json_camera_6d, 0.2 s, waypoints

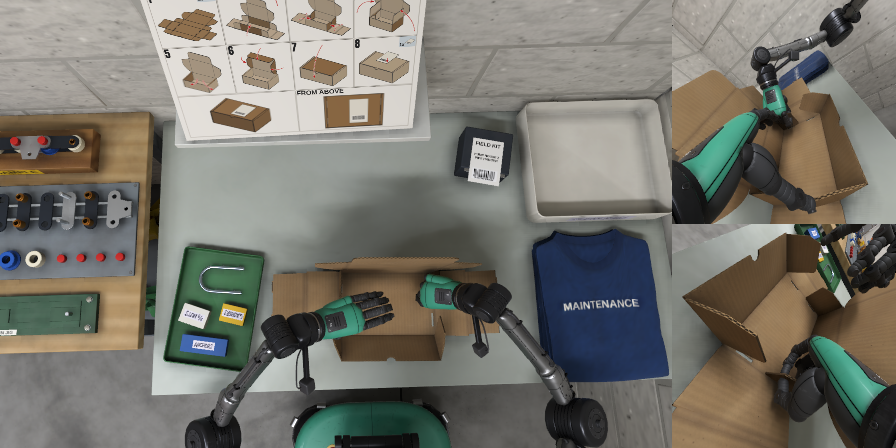R 238 168 1169, 16 -2 99, -99 0 16, 0, tips 17 35 106, 20 50 106, 7 45 59, -10 43 56, -22 42 51. L 48 215 1062, 27 12 96, -93 31 22, 96, tips 24 22 117, 21 -122 114, 4 -122 116, -13 -122 112, -29 -117 92. Base. Camera 1211, 0 -20 -98
{"right": {"position": [0.238, 0.168, 1.169], "rotation": [0.003, 1.000, 0.021, -0.988, 0.000, 0.157], "gripper": 0.000, "thumb": [0.017, 0.035, 0.106], "index": [0.020, 0.050, 0.106], "middle": [0.007, 0.045, 0.059], "ring": [-0.010, 0.043, 0.056], "little": [-0.022, 0.042, 0.051]}, "left": {"position": [0.048, 0.215, 1.062], "rotation": [0.267, 0.944, -0.193, -0.925, 0.307, 0.222], "gripper": 0.096, "thumb": [0.024, 0.022, 0.117], "index": [0.021, -0.122, 0.114], "middle": [0.004, -0.122, 0.116], "ring": [-0.013, -0.122, 0.112], "little": [-0.029, -0.117, 0.092]}, "base": [0.000, 0.000, 0.000]}

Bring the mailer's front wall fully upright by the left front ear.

{"right": {"position": [0.239, 0.168, 1.176], "rotation": [0.000, 1.000, 0.004, -0.988, 0.000, 0.156], "gripper": 0.000, "thumb": [0.022, 0.048, 0.099], "index": [0.021, 0.045, 0.104], "middle": [0.006, 0.045, 0.062], "ring": [-0.010, 0.043, 0.056], "little": [-0.021, 0.041, 0.051]}, "left": {"position": [0.048, 0.214, 1.064], "rotation": [0.267, 0.944, -0.195, -0.925, 0.308, 0.222], "gripper": 0.078, "thumb": [0.083, -0.060, 0.097], "index": [0.025, -0.135, 0.104], "middle": [0.005, -0.145, 0.108], "ring": [-0.016, -0.136, 0.105], "little": [-0.035, -0.120, 0.089]}, "base": [0.000, 0.000, 0.000]}
